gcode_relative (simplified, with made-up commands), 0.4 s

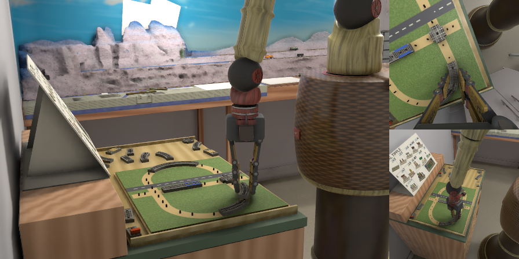R 417 284 56, 0 0 -100, -100 9 0, 24. Base. Camera 595 1295 468, -5 -97 -25, -100 6 -3

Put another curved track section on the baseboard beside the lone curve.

G91 G1 X0.4 Y-0.7 Z-6.4 A0.4 B0.1 C0.0 S13.9
